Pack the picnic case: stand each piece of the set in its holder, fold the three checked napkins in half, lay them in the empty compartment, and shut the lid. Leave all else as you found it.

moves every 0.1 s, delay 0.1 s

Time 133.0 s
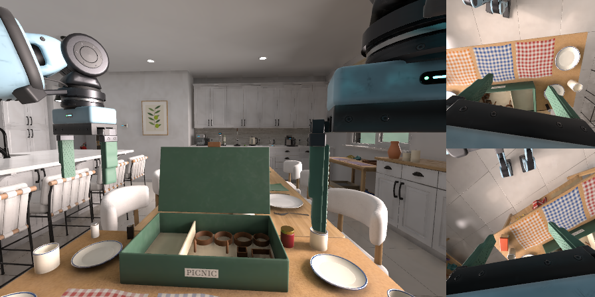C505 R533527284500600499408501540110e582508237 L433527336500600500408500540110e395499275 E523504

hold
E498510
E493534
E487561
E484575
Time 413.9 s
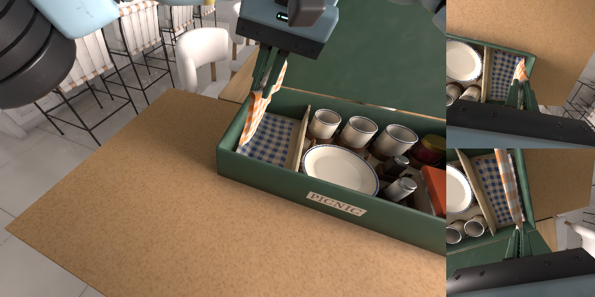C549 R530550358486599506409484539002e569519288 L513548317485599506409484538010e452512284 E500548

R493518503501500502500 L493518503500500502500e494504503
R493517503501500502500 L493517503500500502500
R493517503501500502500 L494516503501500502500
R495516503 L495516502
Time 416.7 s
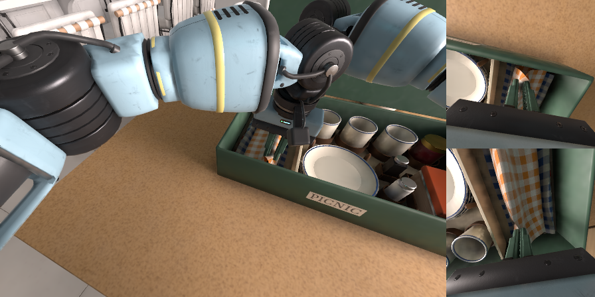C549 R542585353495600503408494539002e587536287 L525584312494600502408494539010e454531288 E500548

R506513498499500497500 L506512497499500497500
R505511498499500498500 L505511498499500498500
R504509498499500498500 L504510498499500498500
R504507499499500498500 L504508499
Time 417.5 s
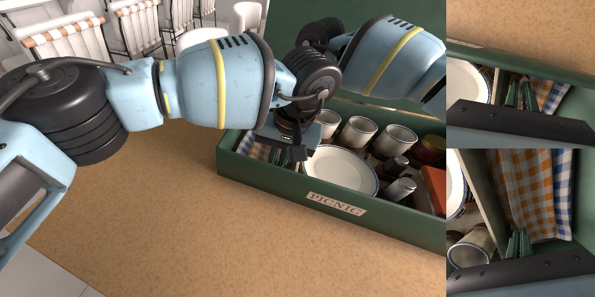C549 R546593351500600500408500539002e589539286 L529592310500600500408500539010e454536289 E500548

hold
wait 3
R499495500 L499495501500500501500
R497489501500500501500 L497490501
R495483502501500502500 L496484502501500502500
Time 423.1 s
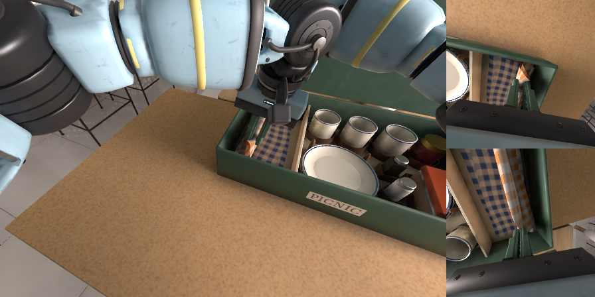C549 R532578357486599506409485539002e580534289 L515577316486599506409485539010e449523288 E500548

R509510496499500497500 L509511496499500497500
R509510496499500497500 L509511496499500497500
R508511497499500497500 L508510497499500497500
R508511497498500497500 L508510497499500497500
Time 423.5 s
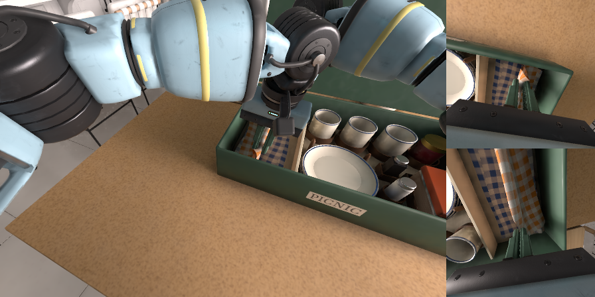C549 R536582355491599504408490539002e582536288 L519581315491599504409490539010e450526288 E500548

R508511496498500497500 L508511497499500497500
R509511496499500497500e506500498 L508511497499500497500
R509511497499500498500 L508511496499500497500
R508510497499500498500 L509511496499500497500
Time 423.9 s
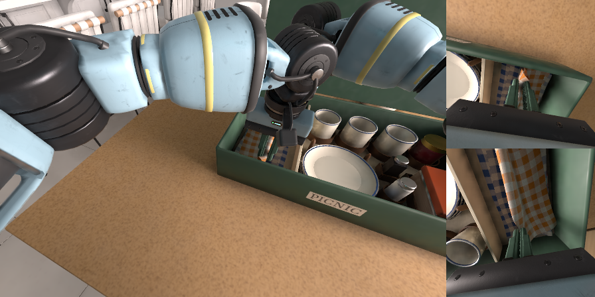C549 R539587354495600502408495539002e584537288 L522586313495600502408495539010e451529289 E500548

R508511497499500497500 L508510497499500498500
R507509497 L507509497499500498500
R506508497499500498500 L507509497499500498500
R505507498 L505507498
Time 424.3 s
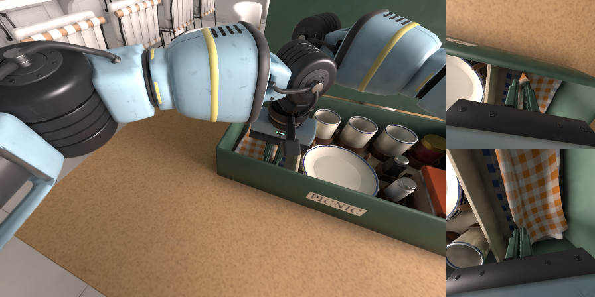C549 R543592352498600501408498539002e586538287 L526591312499600501408499539010e452533289 E500548

R504505499499500499500 L503504499499500499500
L502502499
hold
L500500500
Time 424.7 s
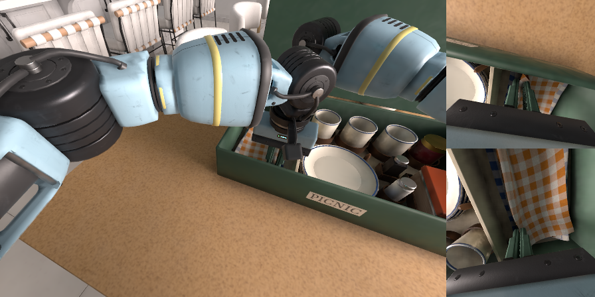C549 R544593352500600500408500539002e587539287 L527592311500600500408500539010e453534289 E500548

hold
R500500500
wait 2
Le500507501
Le498511501
R501501500501500500500 L500501500501500501500e502513501
R502502499502500503500 L502502499502500503500e508506499
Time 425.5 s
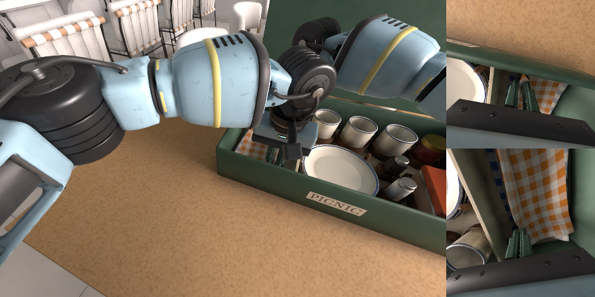C549 R544593352500600500408500539002e587539287 L527592311500600500408500539010e452537289 E500548

R503503498502500506500 L504503498502500505500
R504503498502500506500 L504503499503500507500
R503503499502500505500 L503503499503500506500
hold
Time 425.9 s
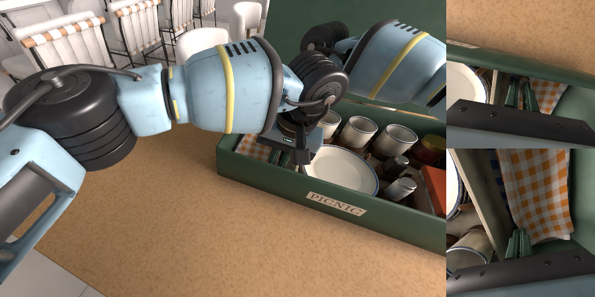C549 R545595351493600503408493539002e592541285 L528593311493600503408492539010e457538288 E500548

R501500500501500501500
R500500500
hold
R500500500500500500520 L501500500500500500512
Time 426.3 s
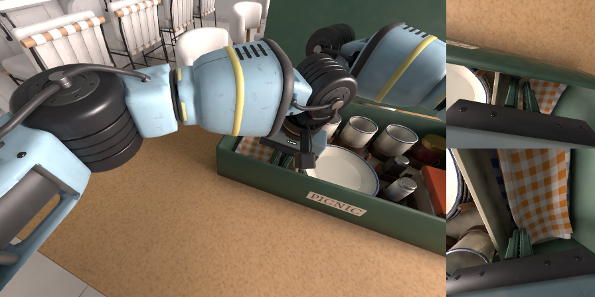C549 R546595351491599505408489539002e594541284 L529594310491599504409490539010e459537288 E500548

L500500500
hold
hold
hold
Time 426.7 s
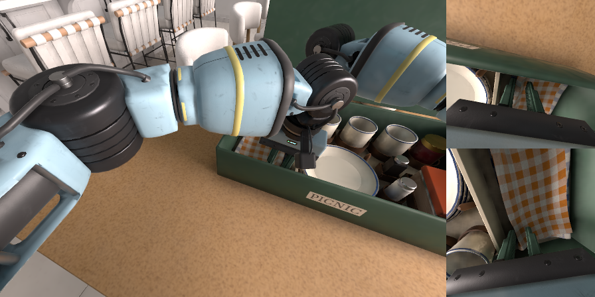C549 R546595351490599505408489539022e594541284 L529594310491599504409490539022e459537288 E500548

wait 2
Le501509501
Le501514501
Le500512500
R501496499 L501496500
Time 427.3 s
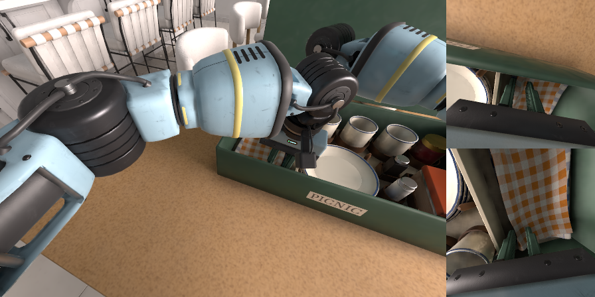C549 R546595351491599505408490539022e594541284 L529593310491599504409490539022e459540288 E500548

R502492499 L502492499
R502488499 L502488499
R501488499499500500500 L501488499
R499488500499500499500 L500488500499500499500
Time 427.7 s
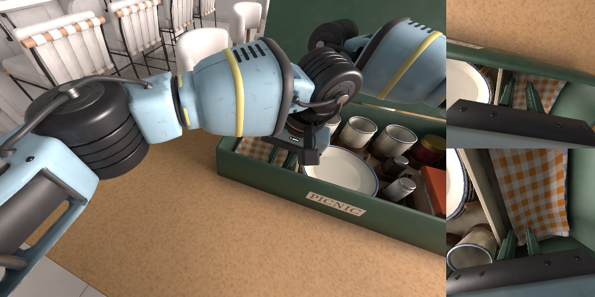C549 R546592351491599505408490539022e595540284 L529591310491599504408490539022e459541288 E500548

R499488500 L500488500
R499484499 L499485500500500499500
R499478498 L499481500500500499500
R498468497 L497474500499500498500
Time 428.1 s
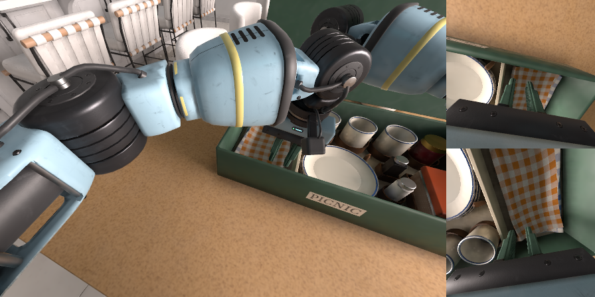C549 R546586351491600504408491539022e594537284 L529585310492600504408491539022e459538288 E500548

R498461496500500499503 L496467500499500498500
R501460495 L495465499499500498500
R504465494 L495467499499500498500
R503479496 L497480499
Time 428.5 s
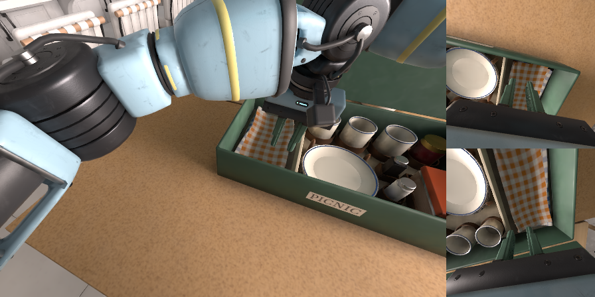C549 R546570349492600504408491539025e593530284 L528571310495600502408494539022e457531288 E500548

R501493498 L499493500
hold
hold
R500500500
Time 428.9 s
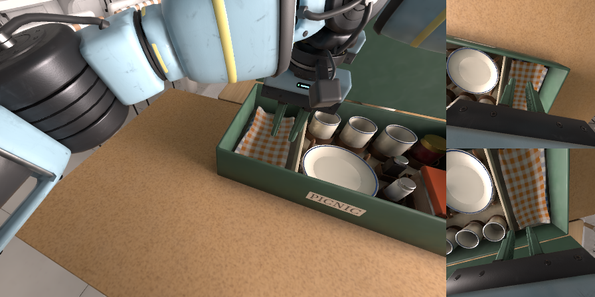C549 R547565348492600504408491539025e593527283 L527566310496600502408496539022e456528287 E500548

hold
hold
R509493493498504505500 L491492498500499499503
R518487486496509510500 L482485496500498499506
R524487482495510512500 L474487495500497499500e467473500
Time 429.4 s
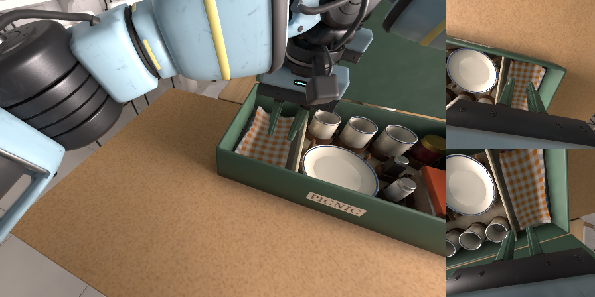C549 R549563346487599502411488543025e595527282 L524564309497600502408496538028e455528288 E500548

R527491481495510512503e534504481 L469494494499496500503e461473499
R529493481495511512500 L464498494499496500500e461488501
R529493482495511512500 L464500493499496499503
R529494482495510512500 L464500493499496499500
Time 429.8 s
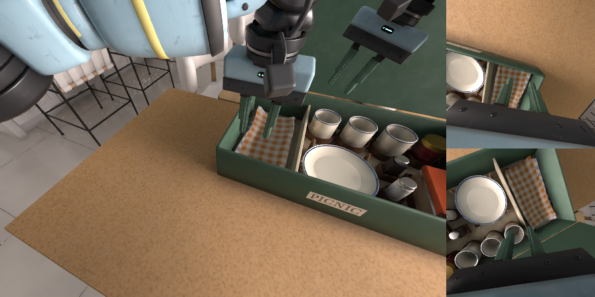C549 R561558338470595499422476558028e610529274 L510561307497600502406497533034e439519288 E500548

R529492481495510512500 L463500493499496500503
R528492481495510511500 L463500493499496500500
R528492483495510511500 L464500493500496500503
R527492484495510512500 L464500493500496500500
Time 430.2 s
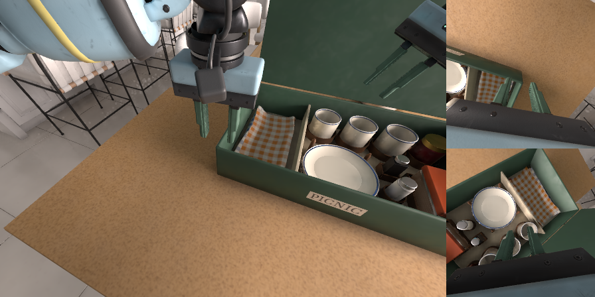C549 R574554329453588499438468572028e622533263 L494560304499600501404499527040e422520288 E500548

R528493485495510512503 L464500493499496500503
R528492486495510512500e517503476 L464500493499497500500
R527491487495510512500 L464500493499496500503
R526491488495510511500 L464500493500496500500e466500485
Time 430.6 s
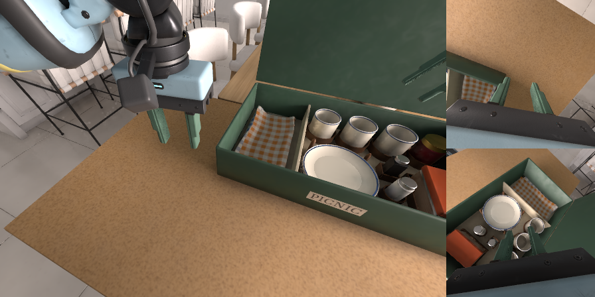C549 R586551323438578501457464583031e630536252 L478561301499600501402499522046e406522284 E500548

R527492490495510511500 L465500493500496500503
R527492491495510512500 L467499494499497500500
R526491492495511512504 L471500495499497500500
R526491492496511512500 L478500496500497500500
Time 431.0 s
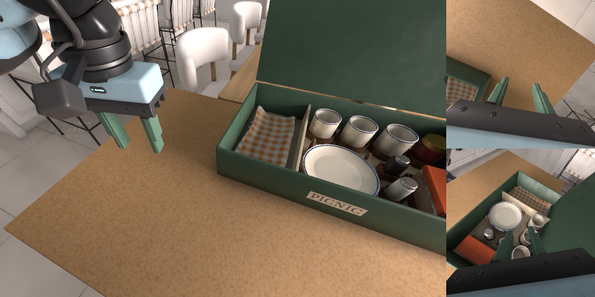C549 R598547318425566507477465591031e635537243 L463560298500600500401500516049e392523277 E500548

R526491492496510511505 L486500497
R527491493495510511500 L493500498
R526491493495510512500
R527492493495510512500
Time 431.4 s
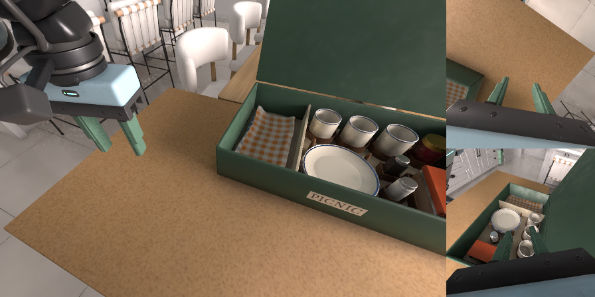C549 R610542315417553516498469595036e638539236 L457560297500600500401500514049e386525274 E500548

R527491493495510512500
R526491493496510512500
R527491493496510511504
R527491495495510511500
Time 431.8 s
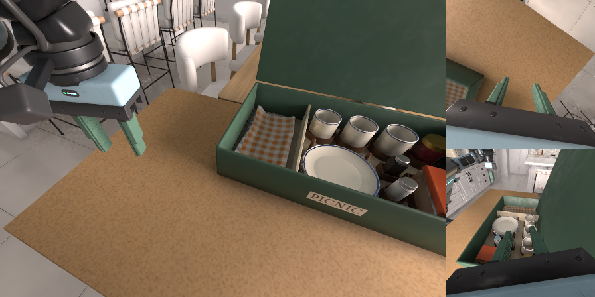C549 R622539312412539526519478596036e640540230 L457560297500600500401500514049e386525274 E500548

R526491497495511512500
R525491502495511512500
R523491509495510512500e499497505
R520492517496510512500
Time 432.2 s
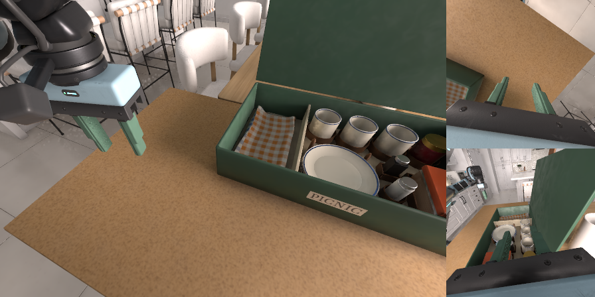C549 R633535312411525539537490592040e641541228 L457560297500600500401500514049e386525274 E500548

R519492523496511511500
R519493526495511511500
R518492528495510512500
R517492527496509511500
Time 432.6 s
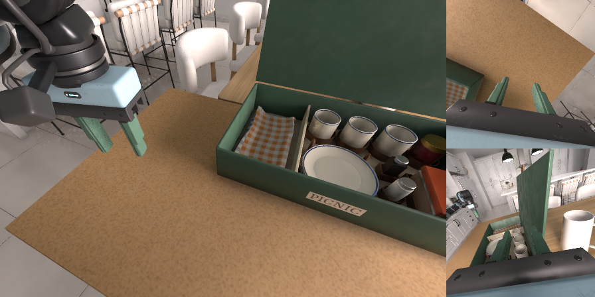C549 R642532322415513551552504585040e639540236 L457561297500600500401500514049e385525274 E500548

R515493524496509509500
R511495517497507507500
R507496511499505505500
R503498506
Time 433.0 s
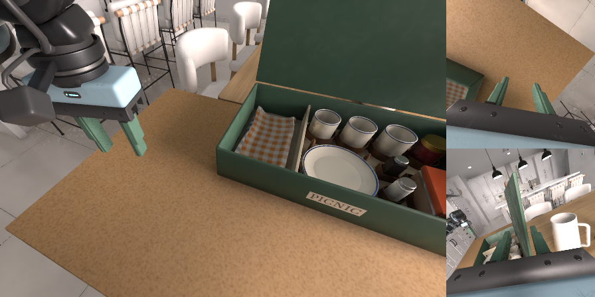C549 R648529331420505560560516578040e633537248 L457561297500600500401500514049e386525274 E500548

hold
R500500501499500500500
hold
R500500500
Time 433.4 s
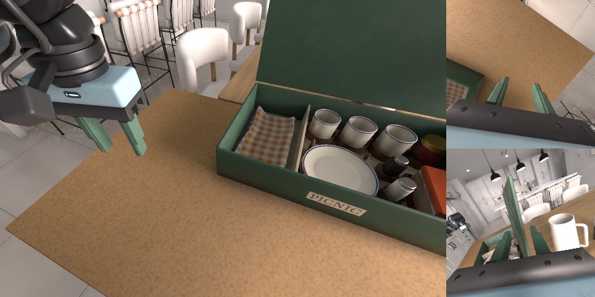C549 R648529332421505561561517577040e631536251 L457561297500600500401500514049e386525274 E500548

hold
hold
R497500503
R494500505
R491500507499500500500
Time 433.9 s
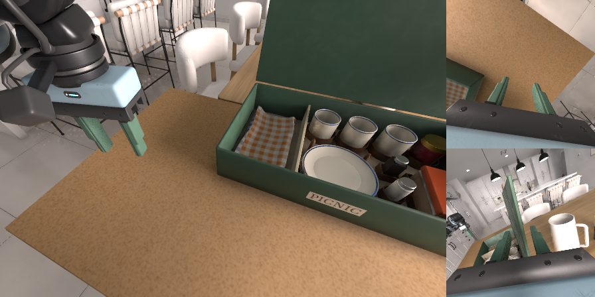C549 R647529333421505561561517577040e631536251 L457561297500600500401500514049e386525274 E500548

R489500509499500501494
R487500510
R487500509500500500496
R488500507
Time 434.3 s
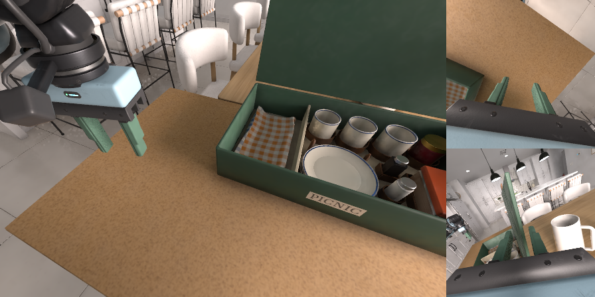C549 R642529337421505561561518577030e633539248 L457561297500600500401500514049e386525274 E500548

R489500506
R492501505
R495500503
R497500501
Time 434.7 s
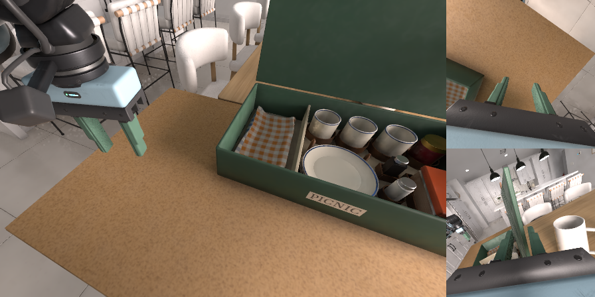C549 R638529339421505561561518577030e634540246 L457561297500600500401500514049e386525274 E500548

R499500501500500500497
R500500501500500500497
R500500500
hold
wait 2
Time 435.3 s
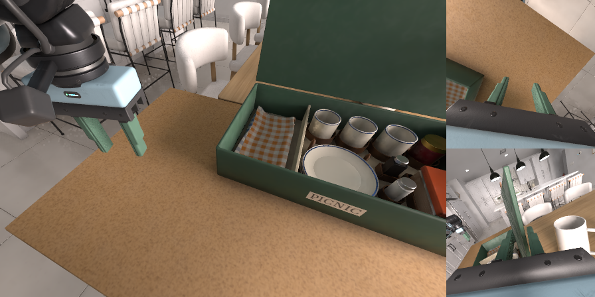C549 R637529339421505561561518577027e635541246 L457561297500600500401500514049e386525274 E500548

hold
R499499498501500500500
R498498496503499499500
R498497495503499498500
R498497495503499499500
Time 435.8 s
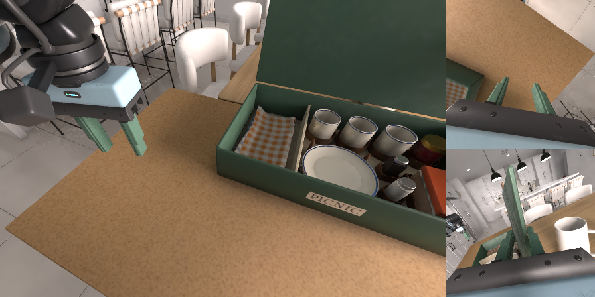C549 R637529338421504561561515578027e635541244 L457561297500600500401500514049e385525274 E500548

R497496494504498499500
R497497494504498498500
R497497494504499498500
R497497494504499499500
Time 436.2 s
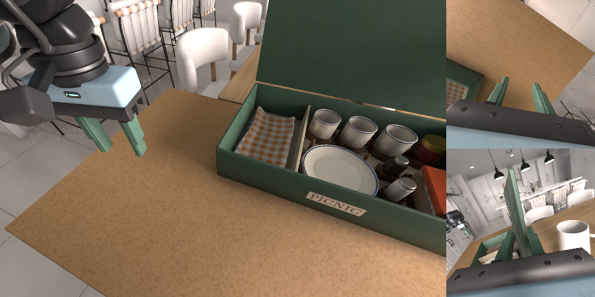C549 R636527336420503559559510580027e636541242 L457561297500600500401500514049e385525274 E500548

R497497494503499499500
R498497495503499499500
R498497495504498499500
R497498495504498498500
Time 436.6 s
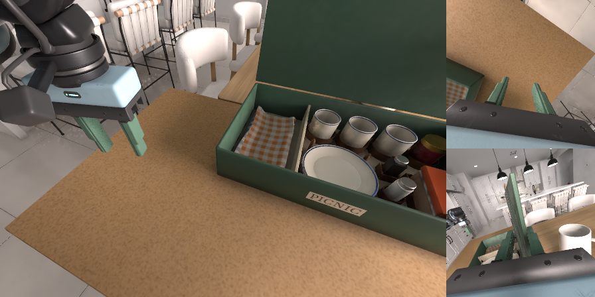C549 R635526334419501558558505581027e637542239 L457561297500600500401500514049e385525274 E500548

R497498495503499498500
R497498494503499499500
R497498494503499499500
R498498494503499498500
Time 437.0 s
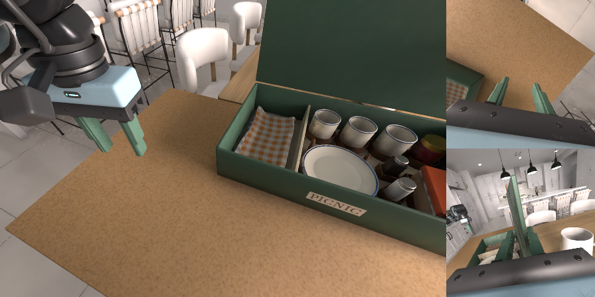C549 R634526332418500557557499582027e638542237 L457561297500600500401500514049e385525274 E500548

R498498494504499498500
R497498495504499499500
R497499495503499499500
R497499494503498498500
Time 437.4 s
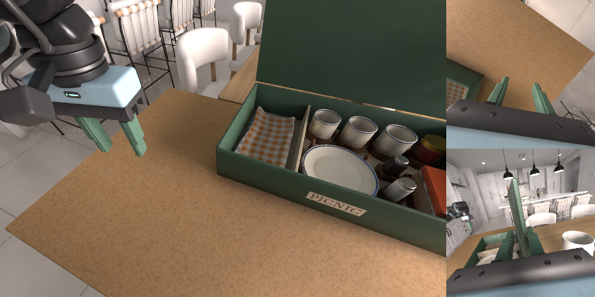C549 R633525329417499555555494583027e639543235 L457561297500600500401500514049e385525274 E500548

R497498494503498498500
R498498495503499499500
R498499494503499499500
R497499494503499498500
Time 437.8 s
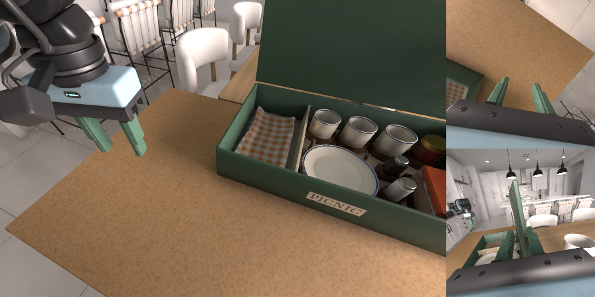C549 R632524327416498554553489584027e640543233 L457561297500600500401500514049e386525274 E500548

R497499494503499498500
R498499494503499499500
R498499495503499499500
R498499496503499498500
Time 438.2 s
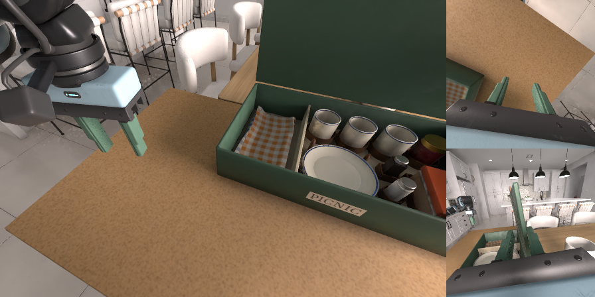C549 R631524324415498552552484584027e640543230 L457561297500600500401500514049e386525274 E500548

hold
R499500499
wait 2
R500500500
hold
R498500496502499500500
